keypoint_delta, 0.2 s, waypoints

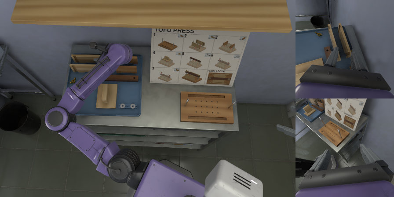R 540 840 226, -56 64 53, 69 0 73, 94. L -228 904 543, -57 73 39, 47 -11 88, 40. Base. Camera 1048, -1 94 35, 100 1 0

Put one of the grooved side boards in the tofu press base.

R499500500501499500501499500 L475511535470501472490496463 B500500500
